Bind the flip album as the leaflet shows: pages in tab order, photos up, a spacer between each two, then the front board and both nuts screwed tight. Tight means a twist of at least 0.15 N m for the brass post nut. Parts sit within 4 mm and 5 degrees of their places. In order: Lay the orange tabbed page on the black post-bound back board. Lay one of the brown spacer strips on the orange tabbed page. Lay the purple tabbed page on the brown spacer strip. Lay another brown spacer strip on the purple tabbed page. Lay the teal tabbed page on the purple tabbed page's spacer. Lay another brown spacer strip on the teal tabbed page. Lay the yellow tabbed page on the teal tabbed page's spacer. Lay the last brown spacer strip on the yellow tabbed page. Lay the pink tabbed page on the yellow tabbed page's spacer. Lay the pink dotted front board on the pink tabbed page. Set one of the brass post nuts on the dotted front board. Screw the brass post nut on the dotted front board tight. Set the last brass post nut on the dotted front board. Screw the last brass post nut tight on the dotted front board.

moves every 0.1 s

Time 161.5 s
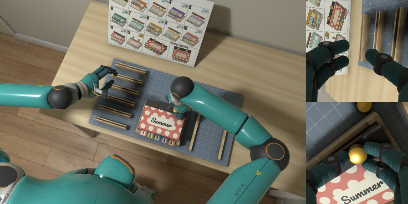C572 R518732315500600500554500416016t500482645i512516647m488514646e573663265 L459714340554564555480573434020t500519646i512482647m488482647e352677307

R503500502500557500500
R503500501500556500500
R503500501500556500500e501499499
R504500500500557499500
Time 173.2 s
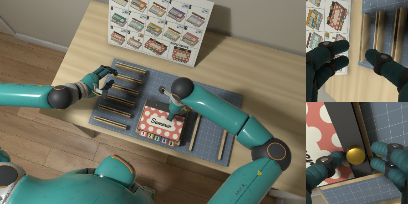C572 R519732315500600500543499590035t500474646i512526646m488525646e574662265 L459714340554564555480573434020t500519646i512482647m488482647e352678307

R501500500499443500500
R500500500500443500500
R500500500500443500500e500496500
R500500500500447500500
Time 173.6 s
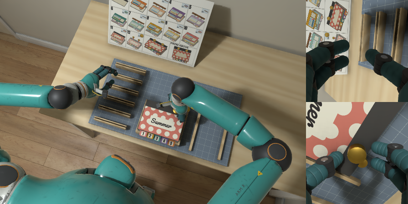C572 R519732315500600500460500592035t500474646i512526646m488525646e574661265 L459714340554564555480573434020t500519646i512482647m488482647e352678307

R501500500500466500500
R500501500
R500500500500498500500
hold
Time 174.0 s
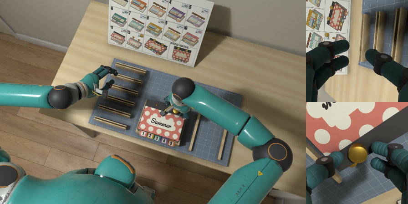C572 R519732315500600500434500576035t500474646i512526646m488525646e574661265 L459714340554564555480573434020t500519646i512482647m488482647e352678307

Rt500504500i500496500m500496500
R499500500500501500500t500505500
R499500499t500505500i500495500m500496500
R499500499500501500500t500505500i500496500m500496500
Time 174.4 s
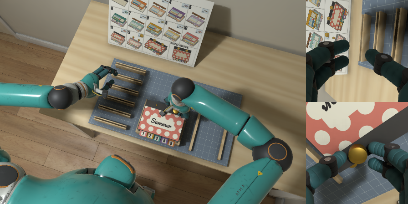C572 R519732315500600500435500576027t500478646i512522646m488522646e574661265 L459714340554564555480573434020t500519646i512482647m488482647e352678307

R500501500500502500500t500505500i500496500m500496500
Rt500505500i500496500m500496500
R500500500500502500500t500501500i500496500m500496500
R500501500500507500500i500495500m500496500
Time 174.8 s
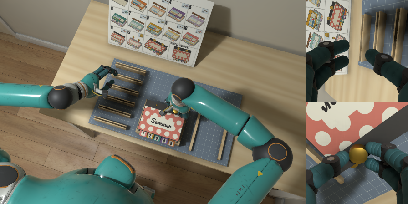C572 R519732315500600500438500579019t500481646i512518647m488517646e574661265 L459714340554564555480573434020t500519646i512482647m488482647e352678307

R500501500500513500500i500501500m500496500
R499501500500527500500i500501500m500495500
R500501500500540500500t500502500i500499500m500499500
R500501500500548500500t500505498i500495499m500498499
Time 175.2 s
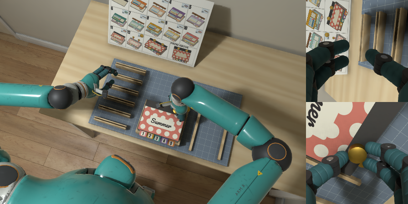C572 R519732315500600500479500598018t500481646i512518647m488515647e574661265 L459714340554564555480573434020t500519646i512482647m488482647e352678307

R499501500500551500500t500509497i500493498m500496498
R499501500501553500500t500510497i500493498m500495498
R499500501501553500500m500495498e500498500
R499500501501553500500t500509497
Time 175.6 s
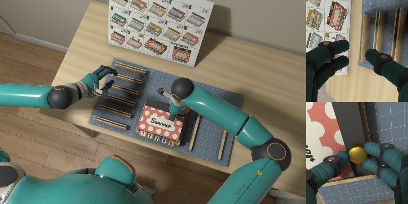C572 R519732315500600500554500584016t500482646i512517647m488514646e574662265 L459714340554564555480573434020t500519646i512482647m488482647e352678307

R499500501501553500500i500493498
R500501501500553500500
R500500502500553500500
R501500502501553500500
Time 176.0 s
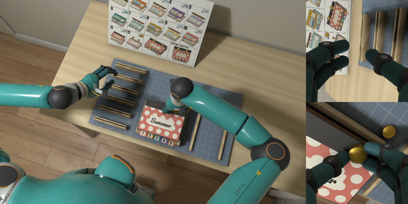C572 R518732315500600499598500521016t500482645i512517647m488514646e573662265 L459714340554564555480573434020t500519646i512482647m488482647e352678307

R501500502501553500500
R502500502501553500500e500498500
R502501502500553500500
R502501502500553500500
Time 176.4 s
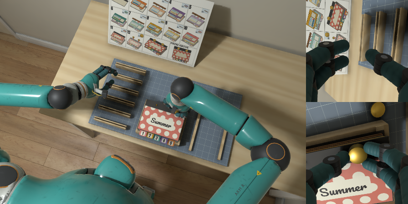C572 R518732315499600499584500446016t500482645i512516647m488514646e573663265 L459714340554564555480573434020t500519646i512482647m488482647e352678307

R503500502500553499500
R503500501500553499500
R502501501501550500500
R502500501501531500500
